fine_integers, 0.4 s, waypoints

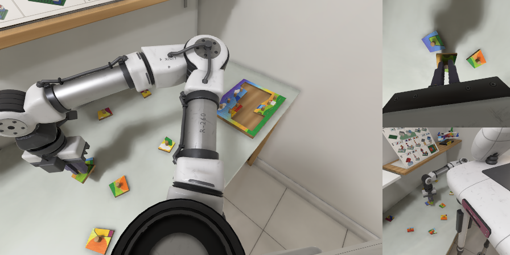R 503 256 72, 1 1 -100, -6 -100 -1, 11. Base. Camera 245 -14 506, 62 -11 -77, -18 -98 0
50251,25612,7201,-31331,873,-104,1074,0,0,0

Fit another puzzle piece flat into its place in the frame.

53804,10942,7167,-31245,2942,-89,0,-17,-9,1
